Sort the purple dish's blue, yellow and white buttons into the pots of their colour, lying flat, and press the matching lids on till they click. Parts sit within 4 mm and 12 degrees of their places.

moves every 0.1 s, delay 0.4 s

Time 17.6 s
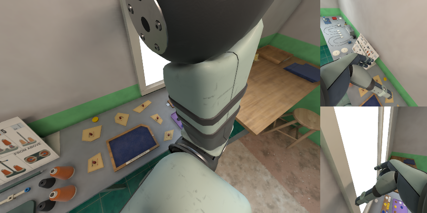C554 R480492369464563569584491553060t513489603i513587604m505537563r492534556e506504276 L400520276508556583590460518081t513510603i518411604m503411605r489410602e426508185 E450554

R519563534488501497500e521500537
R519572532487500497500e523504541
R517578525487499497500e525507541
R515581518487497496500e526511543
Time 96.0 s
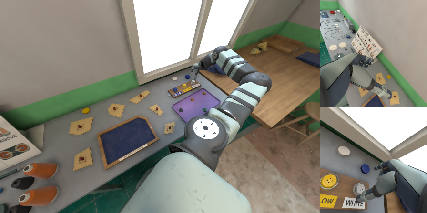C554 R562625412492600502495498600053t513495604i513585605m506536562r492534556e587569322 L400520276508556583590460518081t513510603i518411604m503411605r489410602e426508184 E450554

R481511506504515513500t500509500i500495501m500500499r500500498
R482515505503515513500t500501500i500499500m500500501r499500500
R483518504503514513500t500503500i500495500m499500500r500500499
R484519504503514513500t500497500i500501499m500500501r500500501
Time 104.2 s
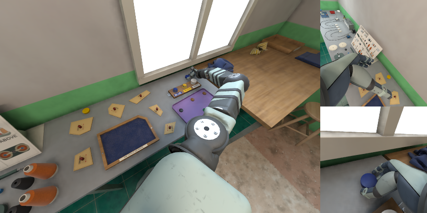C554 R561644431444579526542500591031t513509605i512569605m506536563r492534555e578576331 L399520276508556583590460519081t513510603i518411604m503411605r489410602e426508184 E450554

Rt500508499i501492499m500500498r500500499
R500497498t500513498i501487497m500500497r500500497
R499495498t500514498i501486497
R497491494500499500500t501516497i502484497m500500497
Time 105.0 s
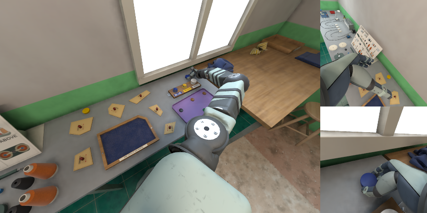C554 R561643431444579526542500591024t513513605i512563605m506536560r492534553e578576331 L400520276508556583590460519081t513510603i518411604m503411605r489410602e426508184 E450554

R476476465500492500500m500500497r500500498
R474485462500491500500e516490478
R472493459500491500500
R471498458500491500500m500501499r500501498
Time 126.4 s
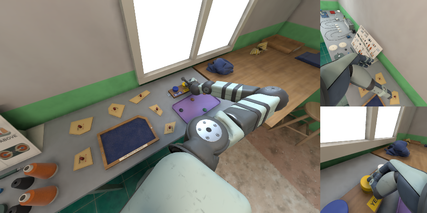C554 R549634399459573555571488569000t517537567i515538604m505537562r492534556e596573309 L400520276508556583590460518081t513510603i518411604m503411605r489410602e426508185 E450554

Ri499502501
Ri499503501
hold
hold
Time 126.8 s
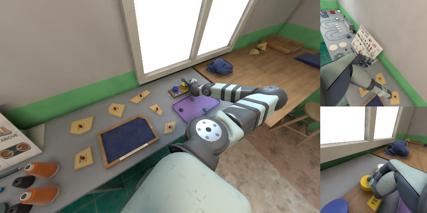C554 R549635400458571557572487569000t517537567i515539604m505537562r492534556e596573311 L400520276508555583590460518081t513510603i518411604m503411605r489410602e426509186 E450554

R501507500
R501498502
R505492504497501499500
R511488506499502500500i499502500
R520489510500504500500i500499500
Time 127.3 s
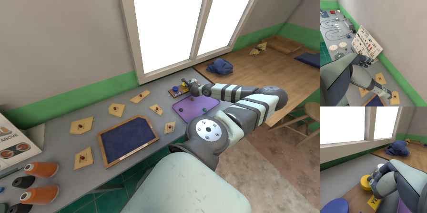C554 R549635400458571557572487569000t517537567i515541605m505537562r492534556e596573310 L400520276508555583590460518081t513510603i518411604m503411605r489410602e426509186 E450554

R529492514501506500500
R532497516500506500500i500498500
R531501517500506500500i500499500
R523506513
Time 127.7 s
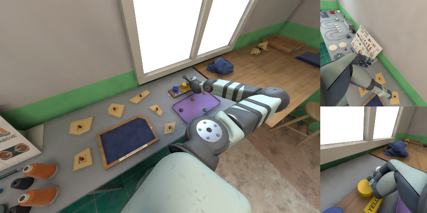C554 R552632401460573555572489568000t517537567i514541605m505537562r492534556e596573307 L400520276508556583590460519081t513510603i518411604m503411605r489410602e426508184 E450554

R513509506501502500500
R506511501
R502511498
R501513497499500499500
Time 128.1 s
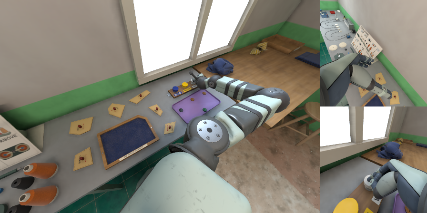C554 R565631408465573558578489562000t517537567i515540604m505537562r492534556e596573307 L400520276508556583590460519081t513510603i518411604m503411605r489410602e426508184 E450554

R500517496
R500517496
R500516496497499499500i499502500
Ri499501500
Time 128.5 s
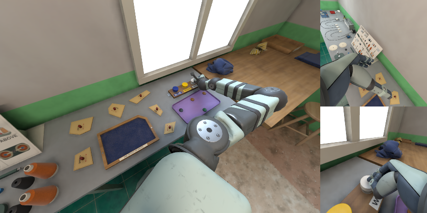C554 R567634410465572560579488560000t517537567i515539604m505537562r492534556e596574309 L399520276508556583590460518081t513510603i518411604m503411605r489410602e426509185 E450554

hold
hold
R500507499i499499500
R501498500
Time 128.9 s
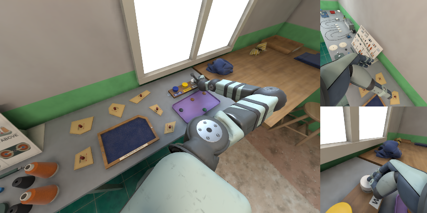C554 R568635410465571561579487560000t517537567i515540605m505537562r492534556e596574310 L400520276508555583590460518081t513510603i518411604m503411605r489410602e426509186 E450554

R502490497497500500500i500497499
R503483490499502502500i499500500
R499479476501504503500i500501500
R495481464501504504500
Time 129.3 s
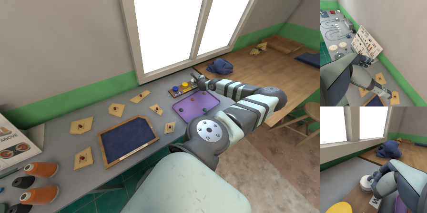C554 R567634410465572560579488560000t517537567i514541605m505537562r492534556e596574310 L400520276508555583590460518081t513510603i518411604m503411605r489410602e426508185 E450554

R491486456501504504500e510495472
R489490453500505504500
R488493453500505504500i500501500
R488493453501505505500
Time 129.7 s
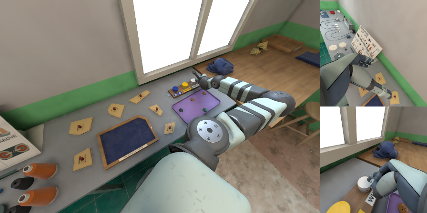C554 R567628403465572560581491558000t517537567i515540604m505537562r492534556e598573303 L400520276508556583590460519081t513510603i518411604m503411605r489410602e426508184 E450554

R488493454501505505500i500501500
R490493458500504504500i500501500
R493496471500503502500i499502501
R496498482500502501500e500505499
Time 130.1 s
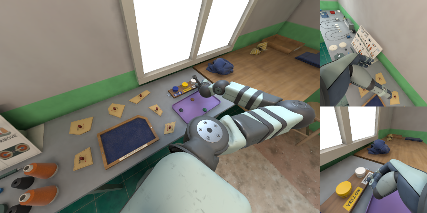C554 R562624384465569563585495552000t517537567i515538604m505537562r492534556e602572292 L400520276508556583590460519081t513510603i518411604m503411605r489410602e426508185 E450554

R497499490500501501500i499503501e501536496
R499500494i500501500e499540495
Ri500501500e499520499
R500500499499500500500
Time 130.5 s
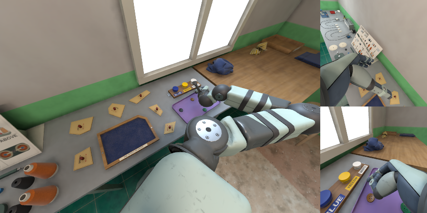C554 R558622370466567566588499547000t517537567i515538604m505537562r492534556e603569287 L400520276508556583590460519081t513510603i518411604m503411605r489410602e426508185 E450554

hold
Ri500501501
hold
hold
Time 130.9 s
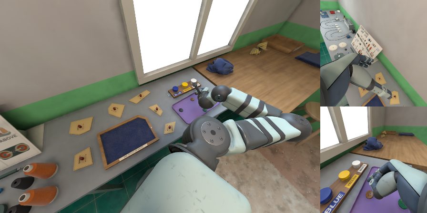C554 R558622368466567566589500547000t517537567i515538604m505537562r492534556e602580285 L400520276508556583590460518081t513510603i518411604m503411605r489410602e426508185 E450554

Rt500500501i499503501
Rt500499511i499512503m500500507r500499502
Rt498488530i499529504m499508525r500498516
Rt496465536i501541501m498531540r498516539
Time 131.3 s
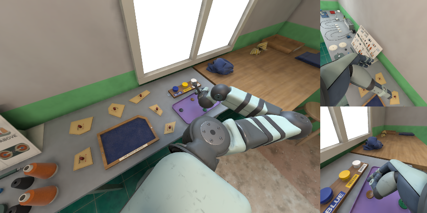C554 R558622368465567566589500547000t517537567i515539604m505537562r492534556e603579287 L400520276508556583590460519081t513510603i518411604m503411605r489410602e426508185 E450554

Rt496455526i503540497m498550535r498544545
Rt497464510i504526496m499540520r497556531
Rt499480499m500525504r499544510
Rt499492498m500512499r500520499
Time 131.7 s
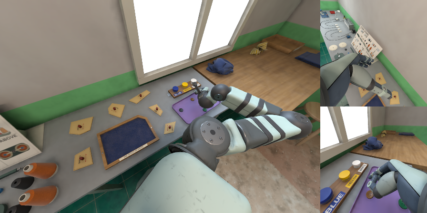C554 R558622368465567566589500547000t517534586i514555608m504538577r492531564e603579287 L400520276508556583590460519081t513510603i518411604m503411605r489410602e426508185 E450554

Rr501508498
Rm500505500
hold
Rr500501500
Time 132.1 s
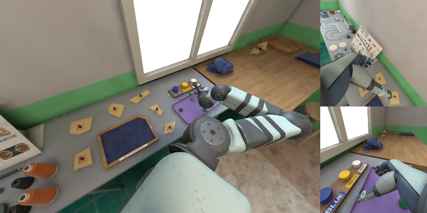C554 R558622368465567566589500547080t513493604i517588605m503583606r489585603e603579287 L400520276508556583590460519081t513510603i518411604m503411605r489410602e426508185 E450554

hold
hold
hold
hold
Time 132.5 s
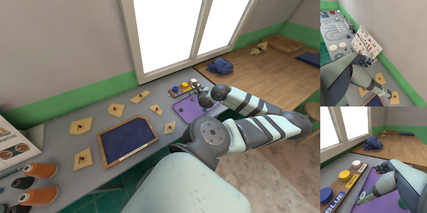C554 R558622368465567566589500547080t512490603i518589604m503590605r490590602e603579287 L400520276508556583590460519081t513510603i518411604m503411605r489410602e426508185 E450554

hold
hold
hold
hold
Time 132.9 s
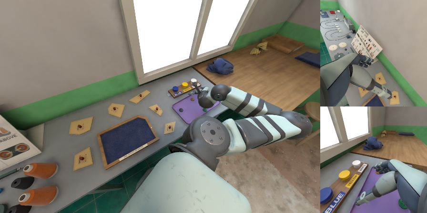C554 R558622368465567566589500547080t512490603i518589604m503590605r490590602e603579287 L400520276508556583590460519081t513510603i518411604m503411605r489410602e426508185 E450554

hold
hold
hold
hold
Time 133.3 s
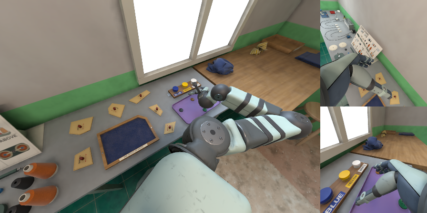C554 R558622368465567566589500547080t512490603i518589604m503590605r490590602e603579287 L400520276508556583590460519081t513510603i518411604m503411605r489410602e426508185 E450554

done
